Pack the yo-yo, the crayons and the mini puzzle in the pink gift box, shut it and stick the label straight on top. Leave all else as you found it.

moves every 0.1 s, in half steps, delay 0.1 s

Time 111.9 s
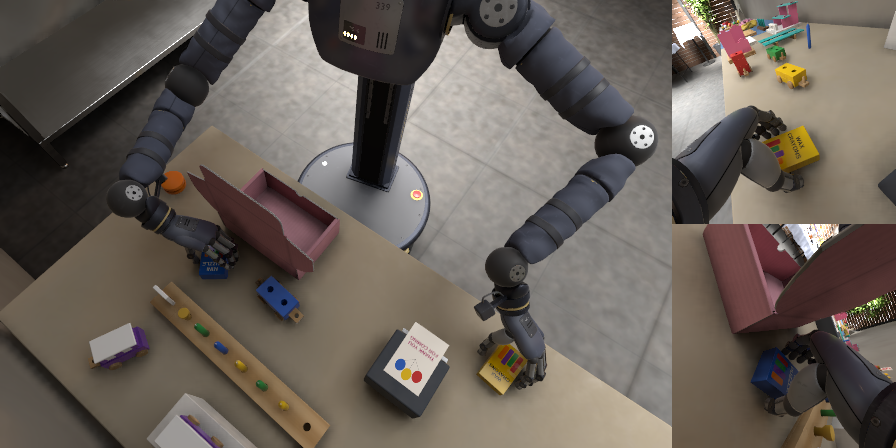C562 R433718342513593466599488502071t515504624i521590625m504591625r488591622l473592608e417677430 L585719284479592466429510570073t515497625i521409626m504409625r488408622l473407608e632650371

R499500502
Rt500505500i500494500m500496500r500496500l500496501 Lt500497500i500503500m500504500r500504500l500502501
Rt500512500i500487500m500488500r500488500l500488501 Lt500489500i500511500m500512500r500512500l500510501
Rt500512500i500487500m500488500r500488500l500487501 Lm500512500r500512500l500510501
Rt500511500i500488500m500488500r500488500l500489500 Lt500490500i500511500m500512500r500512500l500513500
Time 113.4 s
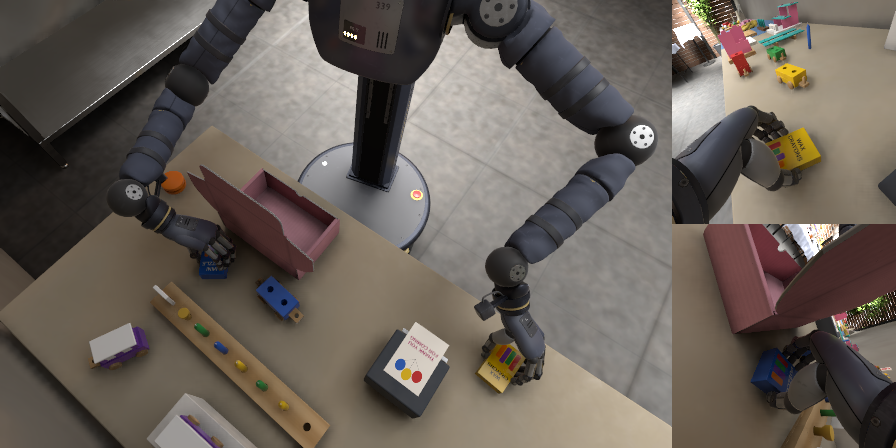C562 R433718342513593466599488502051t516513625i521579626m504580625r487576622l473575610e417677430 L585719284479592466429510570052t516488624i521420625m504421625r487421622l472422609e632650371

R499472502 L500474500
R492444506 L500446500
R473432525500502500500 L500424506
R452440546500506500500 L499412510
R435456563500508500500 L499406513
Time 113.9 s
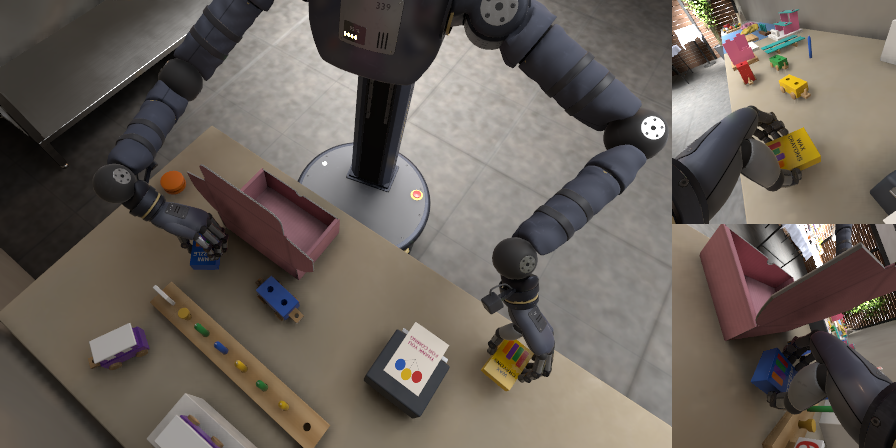C562 R429707345512593466599488501051t516513624i521579626m504580625r487575622l473575610e413675432 L585707284479592465429510570052t516488624i521420625m504421625r487421622l472422609e634647372

R427466569500508500500 L498408514e516464509
R425472570500508500500 L498420514e513466506
R427472569500508500500e463478566 L499436510
R425474570501508498500 L500466506
R427472572500510500500
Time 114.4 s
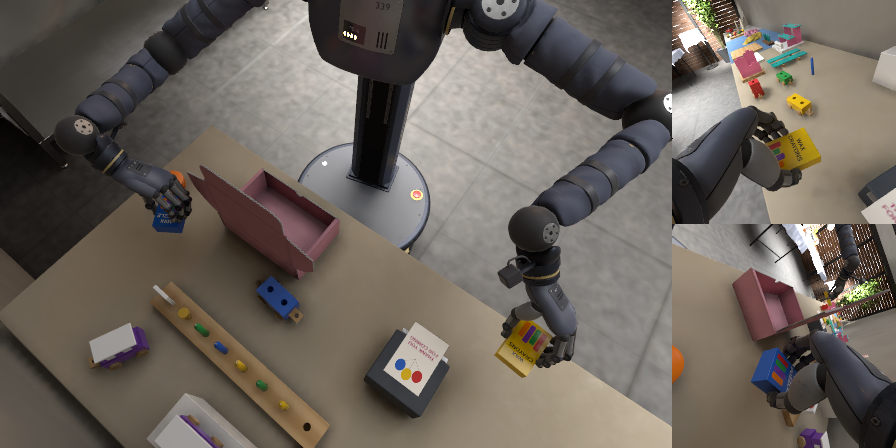C562 R410698363509593465599488493051t516513624i521579626m504580625r487575622l473575610e403671449 L585686288479591465429510569052t516488624i521420625m504421625r487421622l472422609e638638374

R437474578500510500500
R451472584500510500500
R482474591500512500500
R516476594500512500500
R550480586503510500500
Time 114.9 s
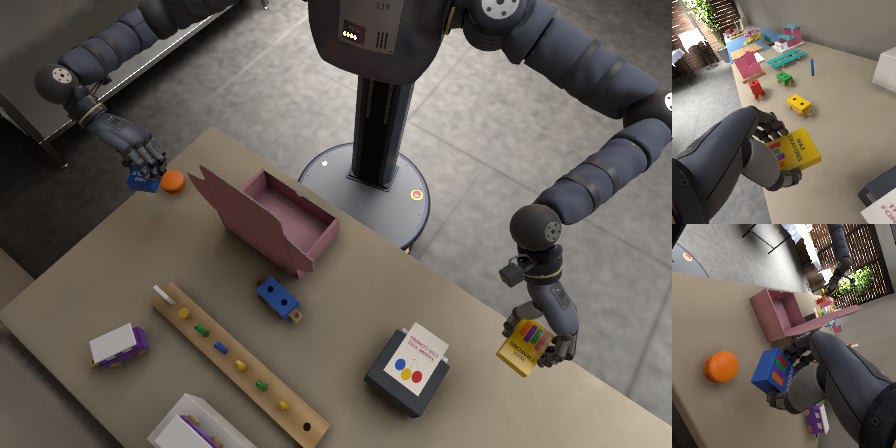C562 R398691386505593464598488483051t516513624i521579626m504580625r487575622l473575610e397665472 L585686288479592466429510570052t516488624i521420625m504421625r487421622l472422609e639638374

R573484572503510500500e518490595 Lt498481498r500503499l501502500
R589492553501510498500e531514574 L500500500
R596498536501510498500
R600500507501510498500
R601502479500510500500
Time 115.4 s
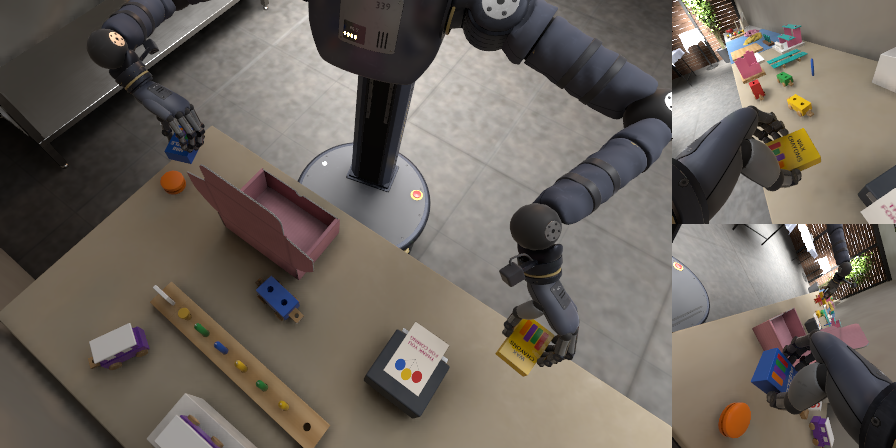C562 R419688401502593464596488474051t516513624i521579626m504580625r487575622l473575610e401663496 L585686288479592465429510570052t515489625i521421625m504421625r487422621l473422609e639638374

R593504454498510499500
R584506440498508499500
R571506443501506498500
R556504454500506500500
R532502472498504499500t499518497i499489498r501497499
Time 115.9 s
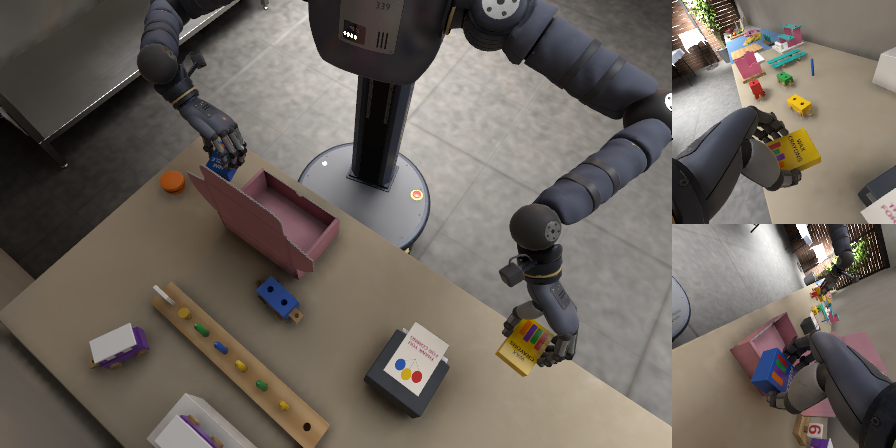C562 R442689389499594465593488466051t516513624i521579626m504580625r487575622l473575610e401668486 L585686288479592466429510570052t515489625i521421625m504421625r487422621l473422609e639638374

hold
hold
hold
hold
hold
B496500495
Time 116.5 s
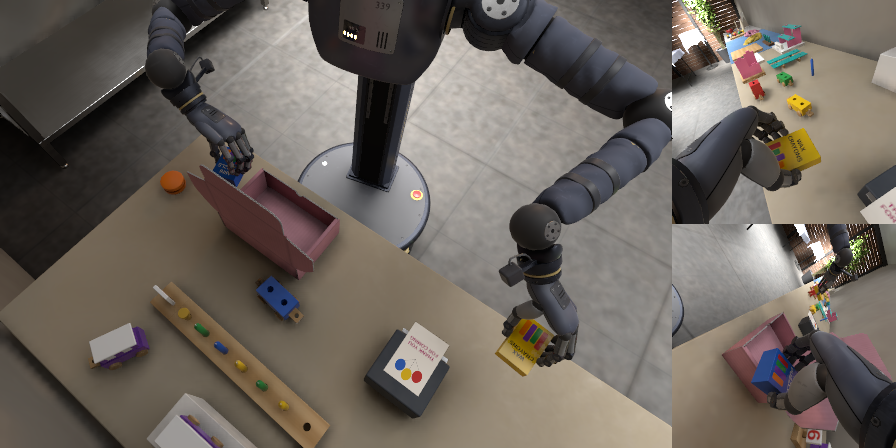C562 R444690386499593464593487465051t515513624i521578625m504579625r488575622l473575610e402670481 L585686288479592466429510570052t515489625i521421625m504421625r487422621l473422609e639638374

B485500482
B471501464
R502496510 L499492507498500499500 B458502448
R501496511 L498492509 B451503439
Lt500481497i500508499r501502500l499501500 B449503439
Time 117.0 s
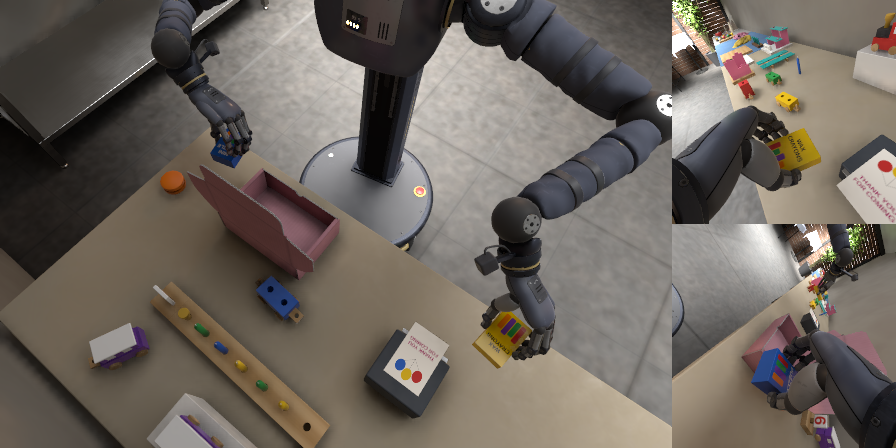C562 R442690404496593465589488456051t515513624i521578625m504579625r488575622l473575610e409670503 L573686293476592468436510576052t515489625i521421625m504421625r487422621l473422609e634638374

B454502446
Rt500519497i500491499m500495499r501499500 B465501459
B480501475
R498502493 L500504494
L500504494
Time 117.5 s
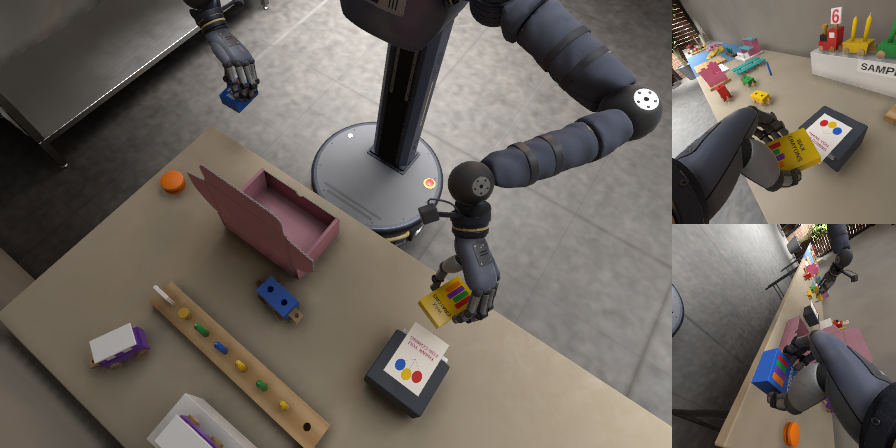C562 R444689440489593465580487441051t515513624i521578625m504580625r488575622l473575610e428670543 L552685307471591472450511586052t515489624i521421625m504421625r488422621l472422609e626638375

hold
Lt500481498r500502500l501502500
hold
hold
hold
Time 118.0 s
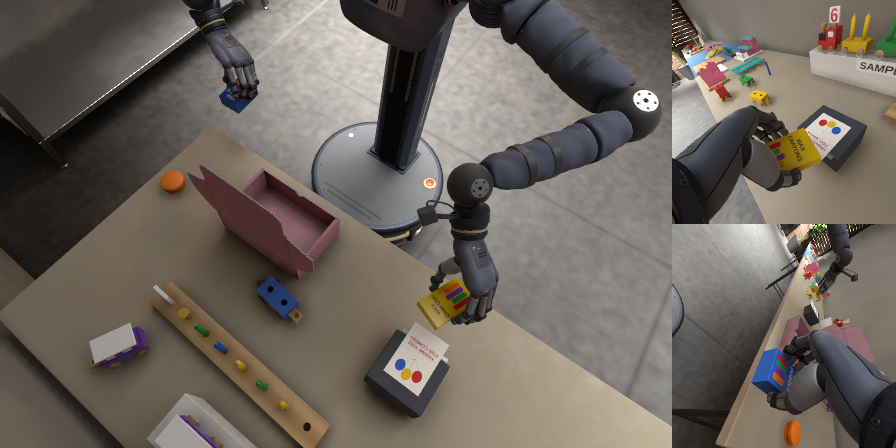C562 R443689439489593466580487441051t515513624i521578625m504580626r488576622l473575610e427670542 L552686307471592472450511586052t515489624i521421625m504421625r488422622l472422609e627638376

hold
hold
hold
L474500520500508500500
Rt501519498i499490499r500498500 L446502538500518500500
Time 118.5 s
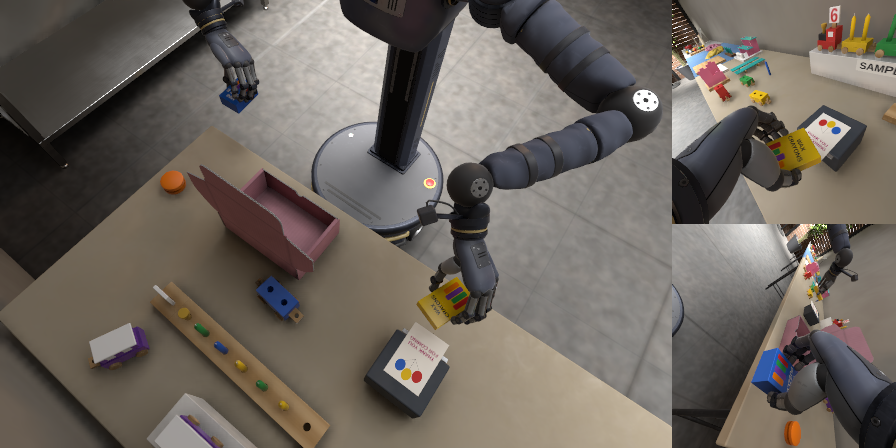C562 R443690439489593466580488441051t515513624i521578625m504580626r488576622l473575610e427670542 L552686307471592472450511586052t515489624i521421625m504421625r488422622l473422609e627638376

L426504552500526500500
L416504560500530500500
L411504563500530500500
L411504563500530500500
L411504563500530500500e456518480
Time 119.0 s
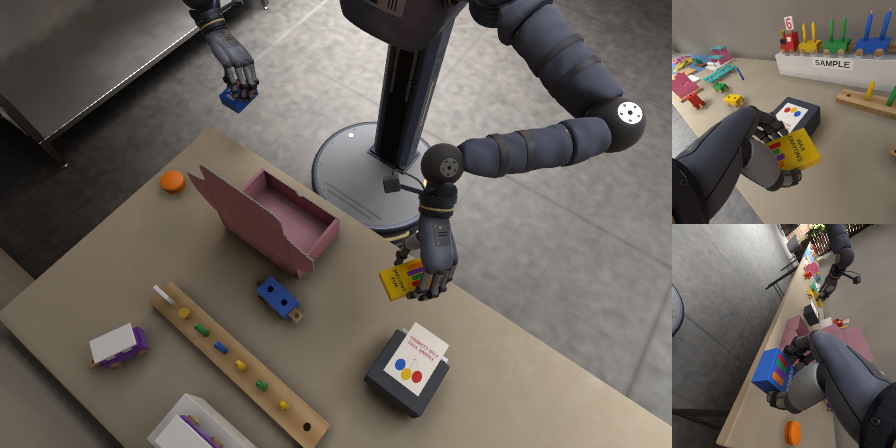C562 R443690439489593466580488441051t515514625i520579625m504580626r488575622l473575610e427670542 L533687320466592479471511595052t515489624i521421625m504421625r488422622l473422609e621642372

L411506563502530501500e453516481
L411504563502532501500e452518482
L412504561500532500500e448522484
L412504561499530502500e444524485
L411506563500530500500e438522486
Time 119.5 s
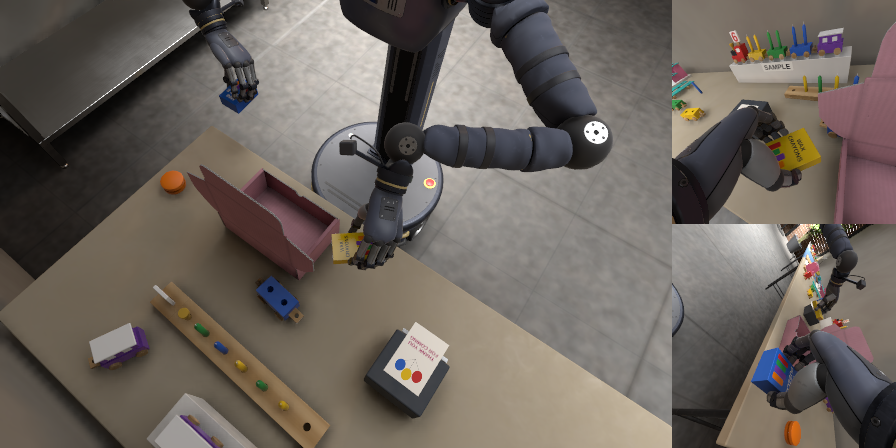C562 R443690439489593466580488441051t515514625i520579625m504580626r488575622l473575610e427670542 L508688337461592490499511599052t515489624i521421625m504421625r488422622l473422609e608648367

L411506563500530500500e434520488
L411504560500530500500e434518490
L412504561502530501500e431518493
L415508558502528501500e432516496
L433524537500522500500
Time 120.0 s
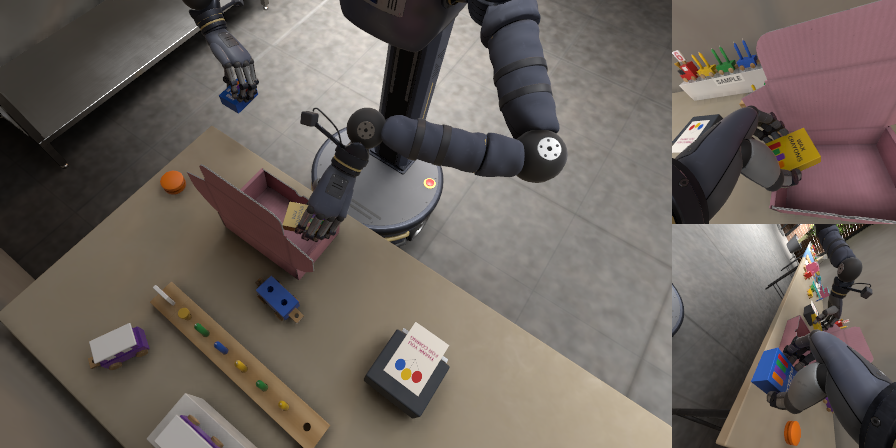C562 R443690439489593466580488441051t515514625i520579625m504580626r488575622l473575610e427670542 L484690354460592501527510596052t515489624i521421625m504421625r488422622l473422609e590653364

L456536514500514500500
L479528503
hold
hold
L503500500
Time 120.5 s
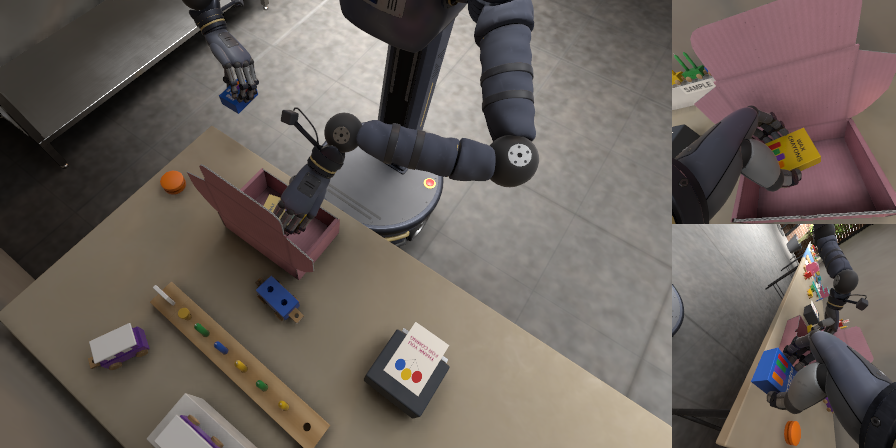C562 R443690439489593466580488441051t515514625i520579625m504580626r488575622l473575610e427670542 L473696359461592506537510592052t515489624i521421625m504421625r488422622l473422609e581657365

L501504498499500502500
L501522498497502503500
L501544496497502503500
L501562496
L501568498
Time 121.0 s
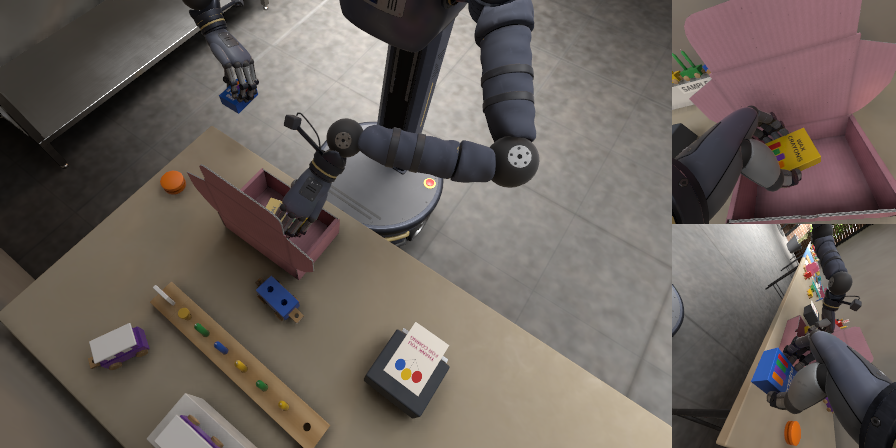C562 R443690439489593466580487441051t515514625i520579625m504580626r488575622l473575610e427670542 L473701359459591505538512592052t515489624i521421625m504421625r488422622l473422609e583659366

L502564501e501524511
L499554502e499518510
L500540500e499514507
L500526500
L500512500
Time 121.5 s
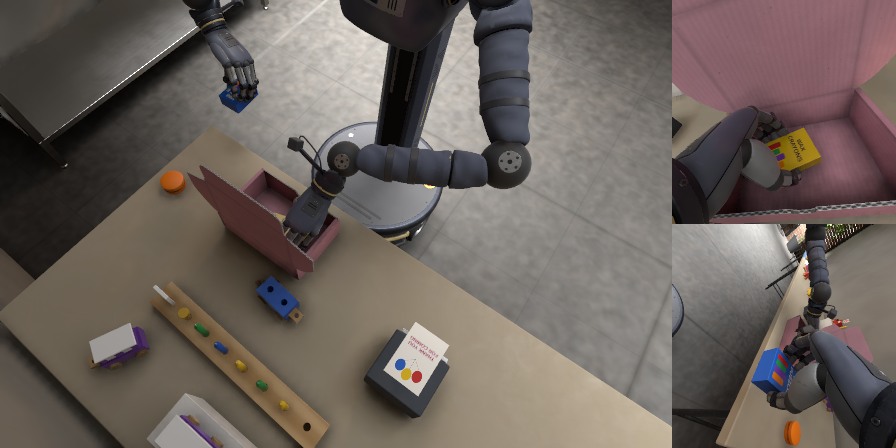C562 R443690439489593466580488441051t515514625i520579625m504580626r488575622l473575610e427670542 L473716359459591505538512592052t515489624i521421625m504421625r488422622l473422609e583666369

hold
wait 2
Lt500490500i500504500m500503500r500501500l500501500
Lt500499500i500501500m500501500r500501500l500500501
Lt500501500i500498500m500498500r500498500l500498500
Lt500502500i500497500m500497500r500497500l500497500
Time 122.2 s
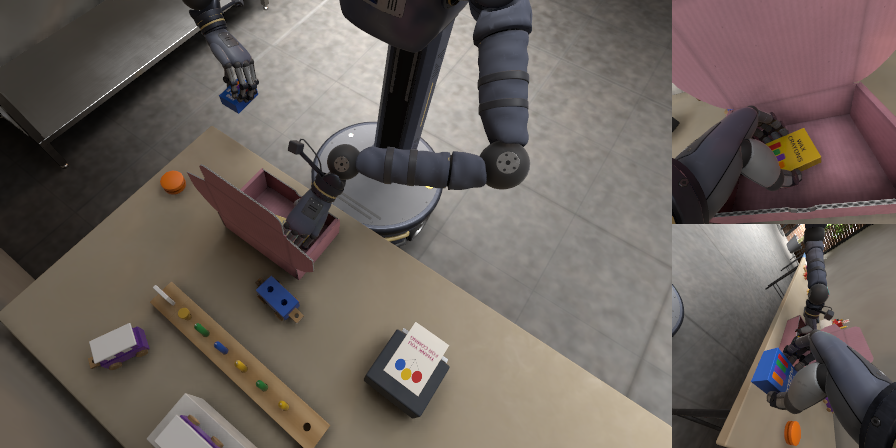C562 R443690439489593466580487441051t515514625i520579625m504580626r488575622l473575610e427670542 L473718359459591505538512592055t515491625i521420626m504421625r488422622l472422609e582666369

Lt500503500i500496500m500496500r500495500l500496499
Lt500506500i500493500m500493500r500491500l500490500
Lt500504500m500493500
Lt500502500m500495500
hold
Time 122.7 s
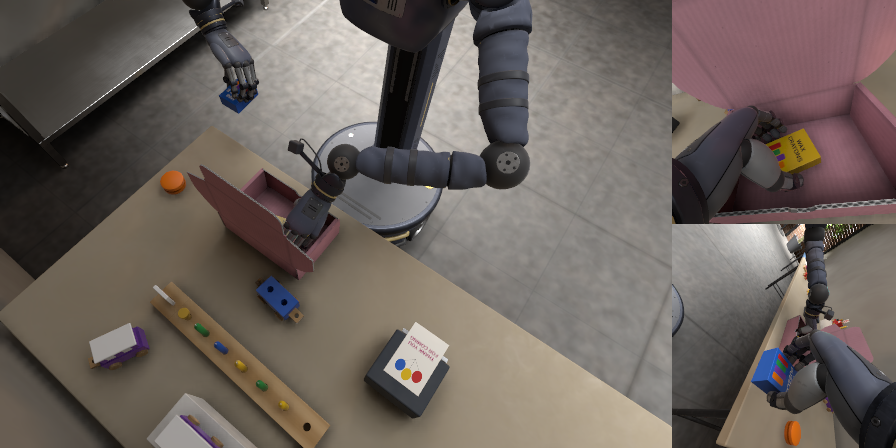C562 R443690439489593466580488441051t515514625i520579625m504580626r488575622l473575610e427670542 L473718359459591505538512592068t515496625i521412625m504413625r488412622l472411609e582666369

Rt499518497m501494499r499498500 Lt500499500l500499500
hold
Ll500499500
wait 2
R513500469 L500470500
R528500437 L501438498
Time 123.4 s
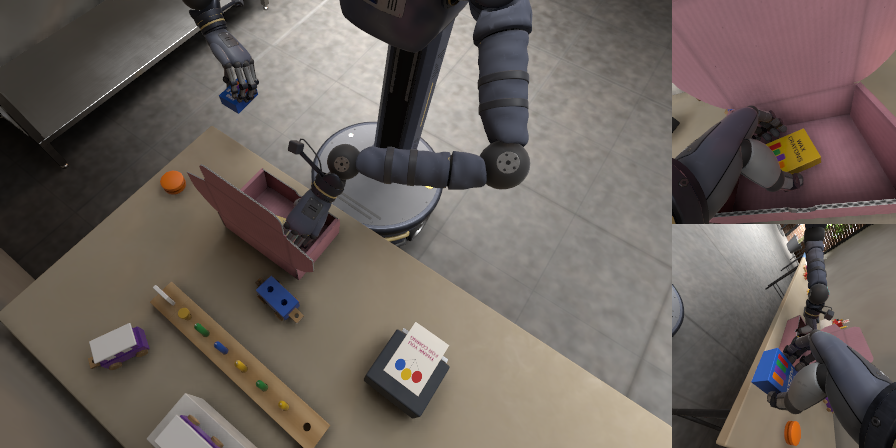C562 R443690439489593466580487441051t515514625i520579625m504580626r487576622l473575610e427670542 L473718359459591505538512592068t515495625i521412625m504412625r488411622l473410609e582666369

R538498411 L503414497499502502500
R543500399 L508410494497504500500e510454479
R547498395 L527422484488512495500
R547498398 L545442473481520491500
R547498398 L556462466478522489500
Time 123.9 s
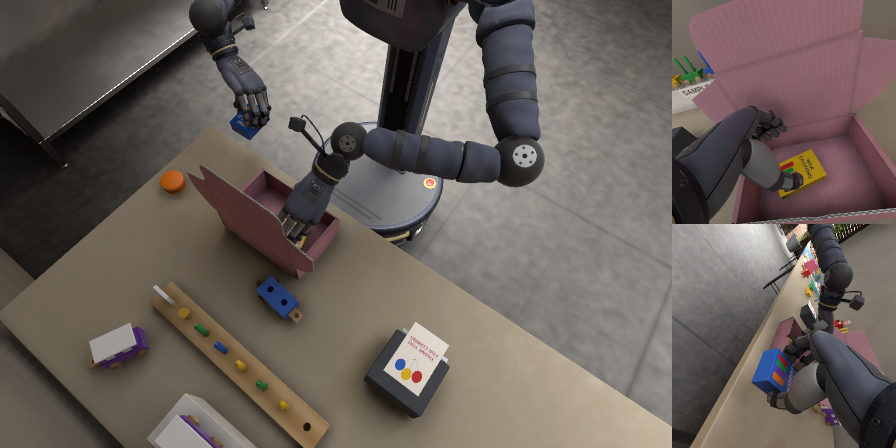C562 R453690417489593466580488441051t515514625i520579625m504580626r487576622l473575610e427680515 L476698357460592503542516589068t515495625i521412625m504412625r488411622l473410609e586657365

R545500396500502500500e529516387 L557472462476524487500
R544500395 L557480462475526489500
R545500396 L557480465475526489500
R545500396 L558478463475524489500
R544500398497502500500 L557476465475524489500e559456512
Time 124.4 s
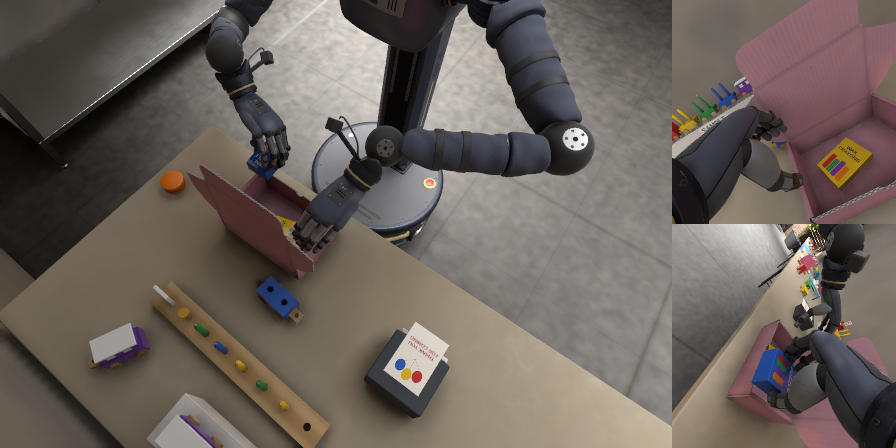C562 R465690389489594467580488441051t515514625i520579625m504580626r487576622l473575610e434682485 L491690347469595490563528573068t515495625i521412625m504412625r488411622l473410609e603646365

R542500396 L557480465475524489500
R541504401 L558478463475524489500
R526522422t501518497i500489498r501497499 L558480463477524490500
R509538447 L558480463477524490500
R498530475 L557480465475524489500
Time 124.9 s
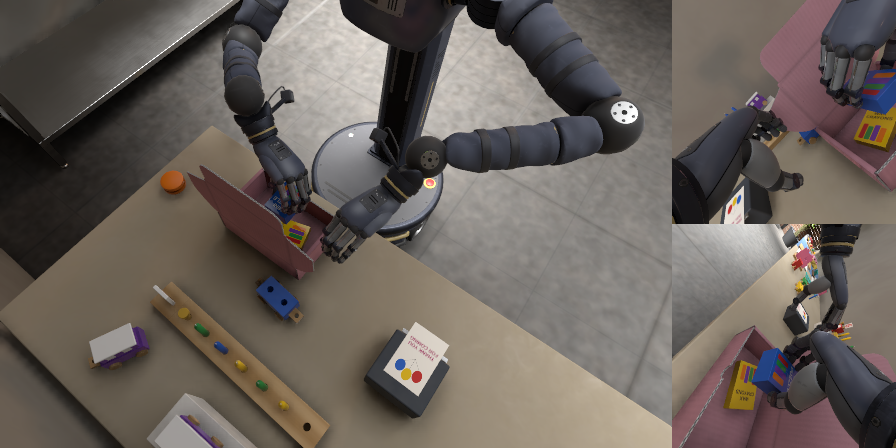C562 R476692363488593466579488440051t515513625i520579625m504580626r487576622l473575610e445677463 L507684337475593474580535549068t515495625i521412625m504412625r488411622l473410609e618637370

L556478466475524489500
Ri500490499m499495499r500499500 L550482470478522489500
L541484474482516493500
L523490486490510496500
L510498495497504497500
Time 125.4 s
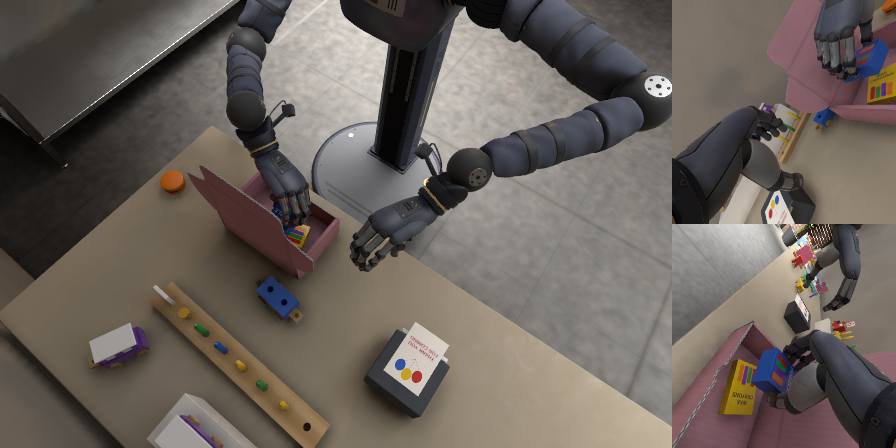C562 R476695360489593466579488440051t515513624i521578625m504580626r487575622l473575610e447678461 L521679328476589460590535525068t515495625i521412625m504412625r488411622l473410609e629631377

L500500500
hold
hold
hold
R500528500
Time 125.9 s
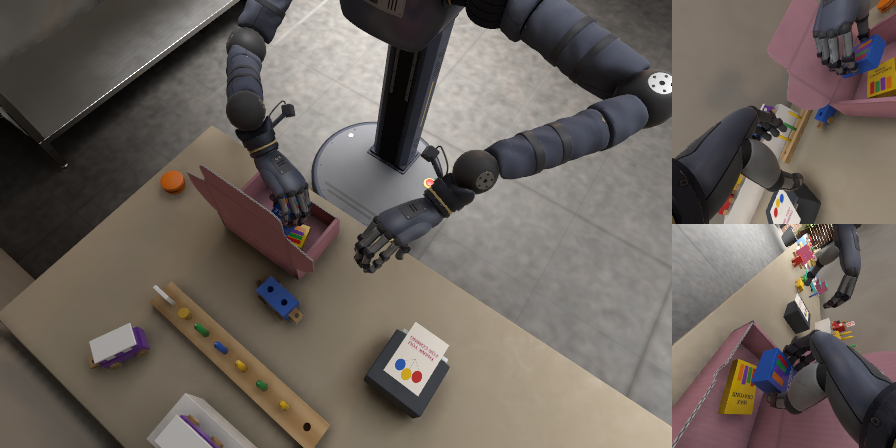C562 R476695360489593466579488440051t515513624i521578625m504580626r487575622l473575610e447678462 L522679327477588459591535523068t515495625i521412625m504412625r488411622l473410609e630630377

R500556500
R500570500
R501564498
R500550500
R500532500
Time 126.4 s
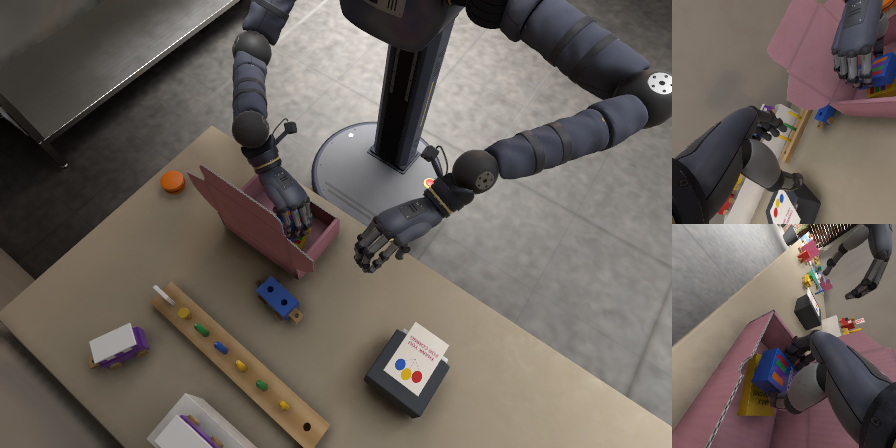C562 R476710359489593466579488440051t515513624i521578625m504580626r487575622l473575610e450682464 L522679327477588459591534523068t515495625i521412625m504412625r488411622l473410609e630630377

R499516502
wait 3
Rt500509499i500495499m500497499r500499500
Rt499500500i500500501m500500501r500500501
Rt500499500i500502500m500502500r500502500l500502500
Rt500498500i500503500m500503500r500503500l500503500
Rt500497500i500503500m500504500r500505500l500505500
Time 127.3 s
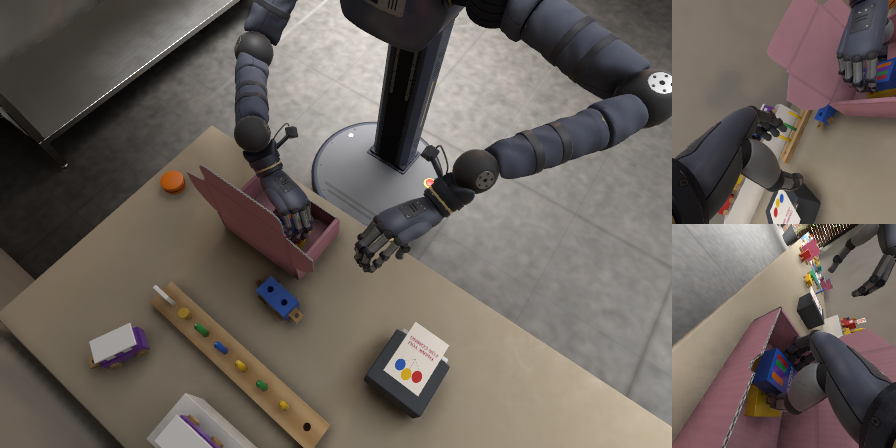C562 R476712359489593465579487440054t515512624i521580626m504581626r487576622l473575610e450683465 L522679327477588459591535523068t515495625i521412625m504412625r488411622l473410609e630630377

R500504500t500493500i500507500m500506500r500511500l500511500
Rt500495500i500505500r501513500l501508500
Rm500503499r501512500l501505500
Rm500501499r501504500l500503499
Rr500499500l499503499
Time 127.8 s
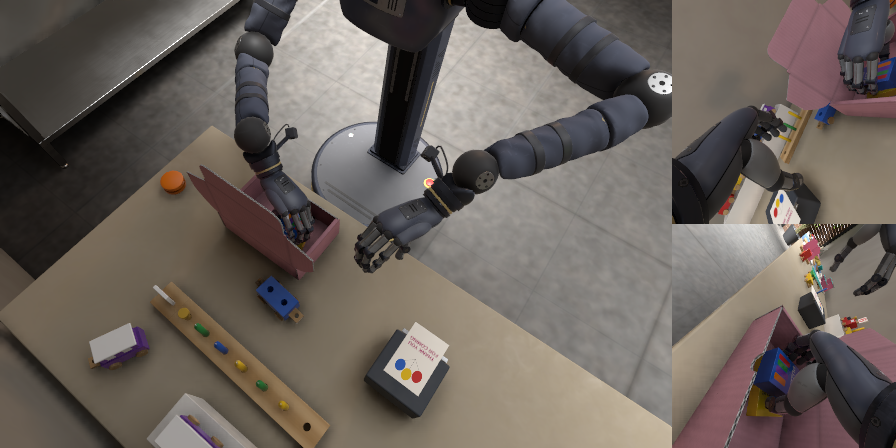C562 R476713359489593466579487440066t515506624i521587626m504588626r488590621l473586610e451683465 L522679327477588459591534523068t515495625i521412625m504412625r488411622l473410609e630630377

Rr500497500
hold
Rt500501500
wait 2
R500470500t500491500i500509500m500508500r500509500l501505498 L484498500492500506500t500501500i500499500m500499500r500499500l500499500
R497440503 L469498497482502511500
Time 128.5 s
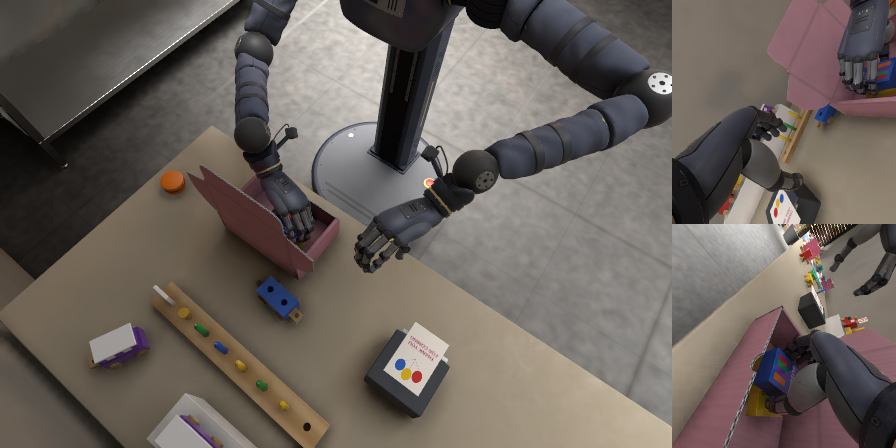C562 R476713359489593466579488440066t515506624i521587626m504588625r488588621l472589609e451683465 L522679327477588459591534523068t515495625i521412625m504412625r488411622l473410609e630630377

R487424515500502500500 L454498497477504517500
R475430534502504501500 L449496495474504520500l500499500
R459456557499506502500 L446494495473504522500
R444486573499508502500 L447494497473504522500
R438502584499508502500 L447494497472504520500
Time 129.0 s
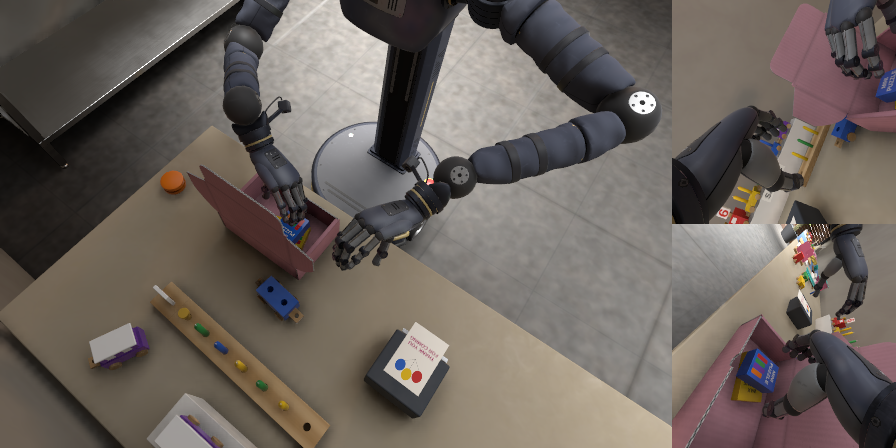C562 R471697366487593465578488438084t515497624i521596626m503596625r488597621l473594607e443680468 L510677325463574444585551511069t515496625i521411625m504411625r488411622l473409609e625639374

R436504585500508503500 L446494495470504522500e466576502
R435506581500508503500 L446494495472504523500
R430506574499508502500e472506581 L449496495473504522500
R421506566499510502500e476502577 L454498495476502519500
R413504557500510503500 L463498494478502516500
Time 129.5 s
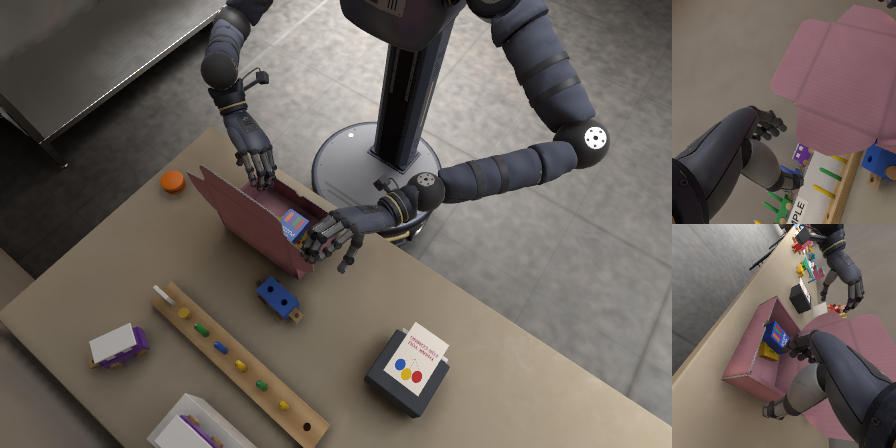C562 R453698388482592465573488432084t515497624i521596626m503596625r488597621l473594607e433684491 L496675323448549430573568494069t515496625i521411625m504411625r488411622l473410609e615660376

R407504543500508503500 L479498497
R402504534499508502500
R400504524499510502500
R399504515500510503500
R399506510500508503500
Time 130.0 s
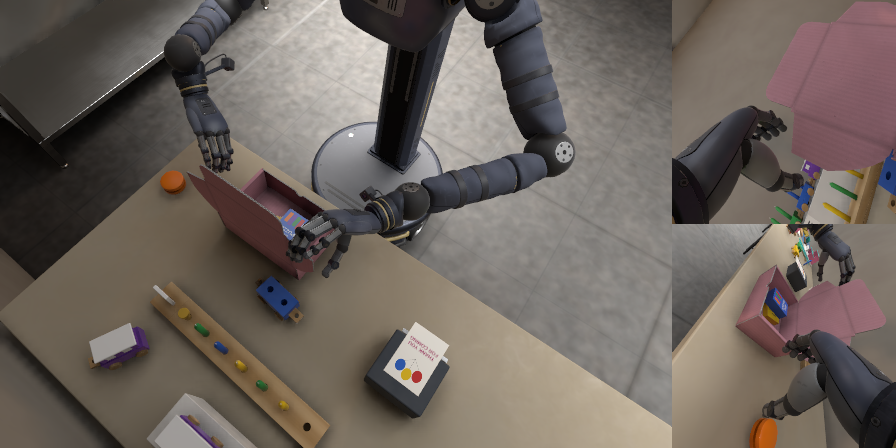C562 R428699399478591466567489427084t515497624i521596626m503596625r488597621l473594607e427680506 L490675322444539426568572486069t515496625i521411625m504411625r488411622l473410609e609672380

R404514507499508502500
R428528498499506502500
R457540492
R482528490
R495510496 L501500498
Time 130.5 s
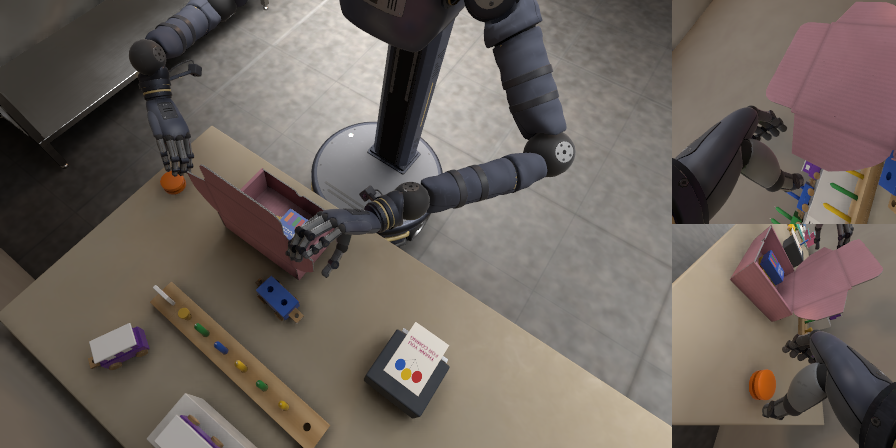C562 R406705399475591467563489423084t515497624i521596626m503596625r488597621l473594607e425678505 L490675322445539426568572486069t515496625i521411625m504411625r488411622l473410609e609672380

hold
hold
R494516495t500504500i500497500m501495500r500495500l499498501
R489532488t500505500i500496500
R490540484t500505500r500495500
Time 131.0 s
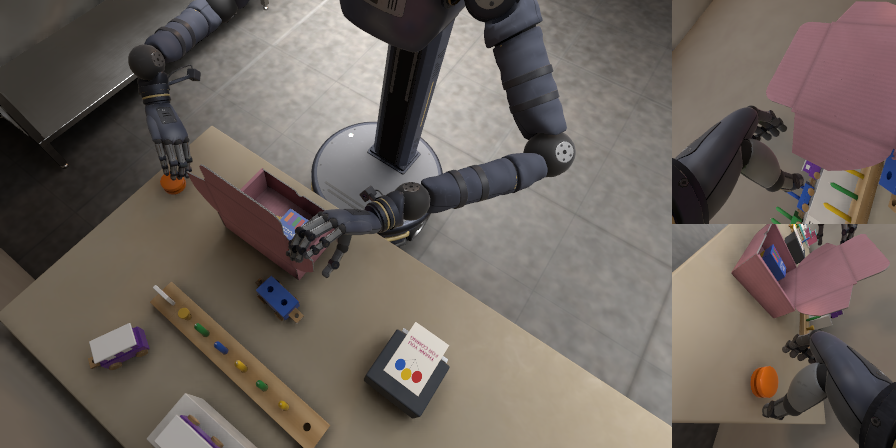C562 R405707398475591467563489423082t515498624i521595626m504595625r488596621l473594607e425678504 L490674322445539426568572486069t515496625i521411625m504411625r488411622l473410609e609672380

R489540485t500501500i500501500m500499500
R491540486t500506500i500498500m500498500
R489534488t500501500m500499500
R494520492t500506500m500498500
Rt500499500m499500500
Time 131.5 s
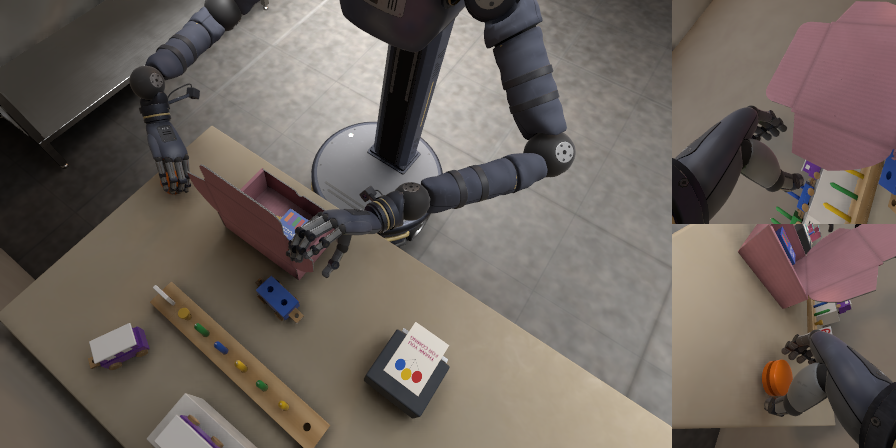C562 R402718394475591467563489423071t515505624i521591626m504590625r488591621l472592608e428680499 L490675322445539426568572486069t515496625i521411625m504411625r488411622l473410609e609672380

hold
Rt500497500m500501500
Rt500504500i500497500m500496500r500495500l500491501
Rt500511500i500489500m500488500r500488500l500483501
Rt500511500m500488500r500488500
Rt500511500i500489500m500488500r500488500l500488500
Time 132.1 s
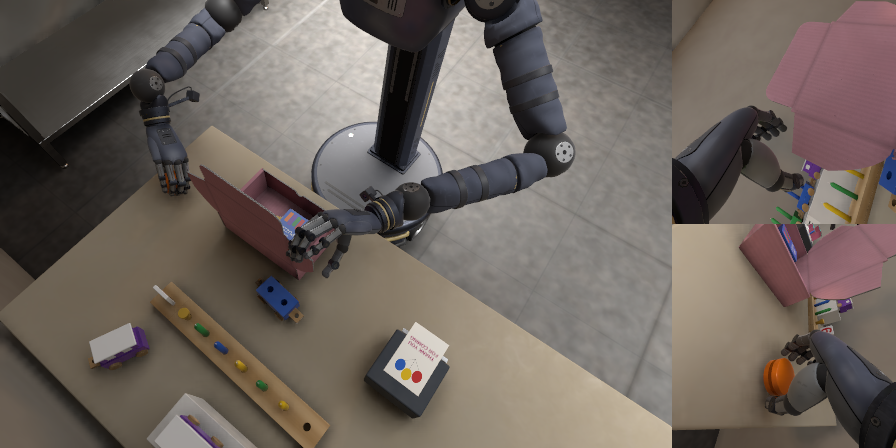C562 R402718394475591467563489423063t515508625i521587626m504586625r488586621l472583609e428680498 L490675322445539426568572486069t515496625i521411625m504411625r488411622l473410609e609672380

Rt500498500i500488500m500499500r500488500
Rt500502500i500499500r500497500l501502500
Rt501510499i500499499m500498499
Rt501520497i500498499m500496499
Ri500494499
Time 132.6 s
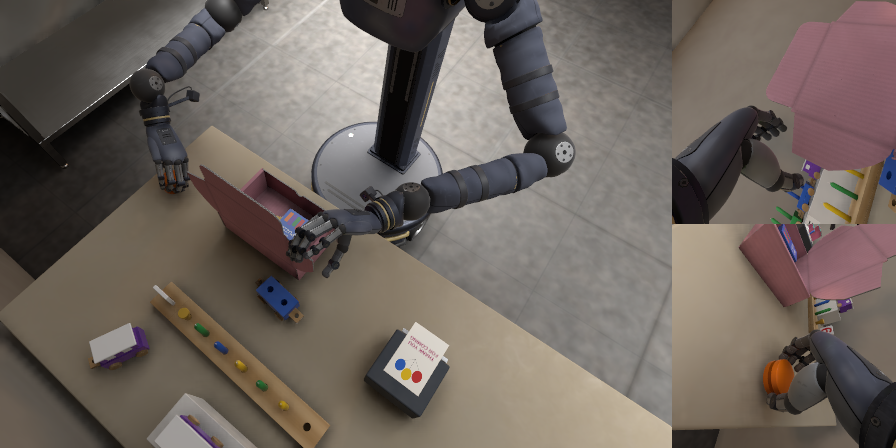C562 R402718394475591467563489423052t515512625i521578626m504580625r488574622l473576609e428680498 L490675322445539426568572486069t515496625i521411625m504411625r488411622l473410609e609672380

Rt501518498i499490499m501491499r500497500l500497500
Rt501516498i499489499r500496500
Rm501490499
Rt501517497
R500498500
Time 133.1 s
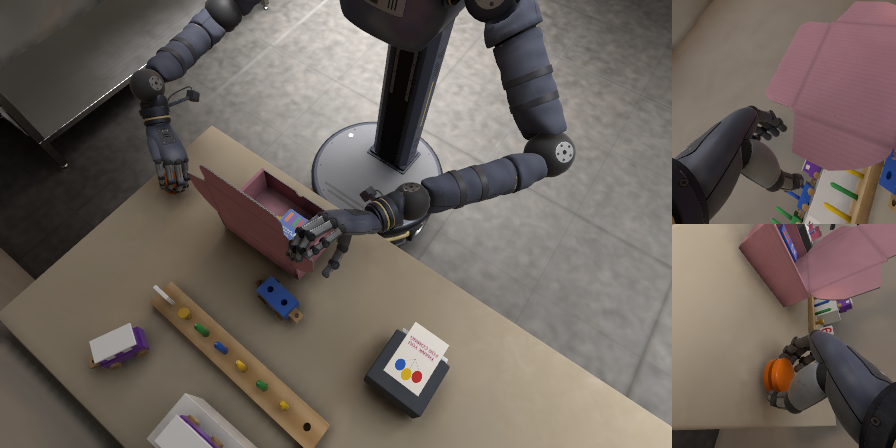C562 R402718394475591467563489423049t515515625i521578626m504579626r488572621l473574609e428680498 L490675322445539426568572486069t515496625i521411625m504411625r488411622l473410609e609672380

R500474500500502500500
R506446500
R527430497500508500500
R552430492500514500500
R574438488500518500500
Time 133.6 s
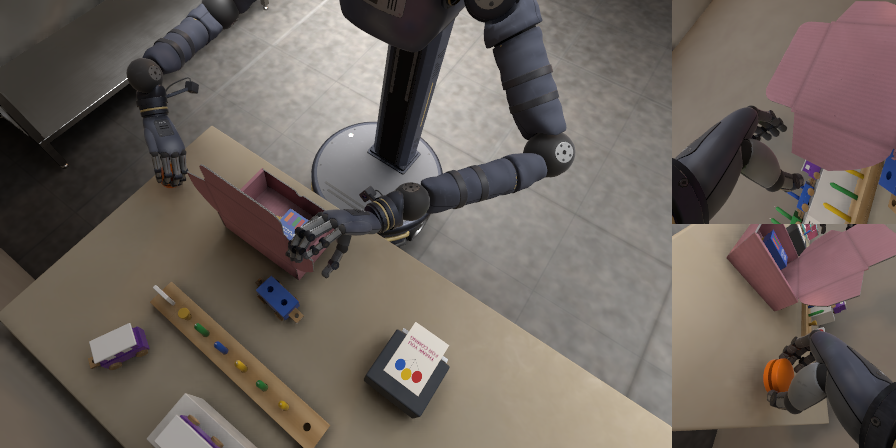C562 R404709394474591468561490421049t516515624i521577626m504579626r488572621l473574609e426678499 L490675322445539426568572486069t515496625i521411625m504411625r488411622l473410609e609672380

R586448487500522500500
R591456484500524500500e521520482
R591458481501524498500
R592462474501524498500
R591468465500524500500
